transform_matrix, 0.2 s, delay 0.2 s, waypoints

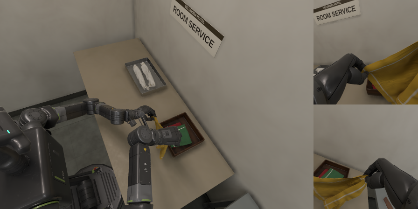R 573 -107 1178, 32 2 -95, 93 -20 30, 0, tips 9 51 119, 17 54 125, 3 56 126, -12 49 122, -27 52 110. L 569 70 1058, 51 -35 -78, -83 -42 -36, 0, tips 14 -49 120, 19 -57 125, 4 -52 123, -13 -50 122, -28 -52 109. Base. Camera 325 -314 1875, 31 47 -82, 89 -45 8
right matrix: 0.185 0.931 0.315 0.573 0.979 -0.202 0.020 -0.107 0.083 0.305 -0.949 1.178; gripper: 0.000; thumb: 0.009 0.051 0.119; index: 0.017 0.054 0.125; middle: 0.003 0.056 0.126; ring: -0.012 0.049 0.122; little: -0.027 0.052 0.110
left matrix: 0.203 -0.835 0.512 0.569 -0.838 -0.418 -0.350 0.070 0.506 -0.358 -0.785 1.058; gripper: 0.000; thumb: 0.014 -0.049 0.120; index: 0.019 -0.057 0.125; middle: 0.004 -0.052 0.123; ring: -0.013 -0.050 0.122; little: -0.028 -0.052 0.109
base: 0.000 0.000 0.000

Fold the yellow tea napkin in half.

right matrix: 0.091 0.951 0.297 0.574 0.995 -0.102 0.020 -0.109 0.049 0.293 -0.955 1.170; thumb: 0.019 0.068 0.110; index: 0.019 0.038 0.118; middle: 0.005 0.046 0.121; ring: -0.012 0.050 0.122
left matrix: 0.152 -0.877 0.455 0.572 -0.899 -0.314 -0.304 0.081 0.410 -0.363 -0.837 1.070; thumb: 0.019 -0.069 0.110; index: 0.019 -0.039 0.117; middle: 0.005 -0.047 0.122
base: 0.001 0.000 0.000
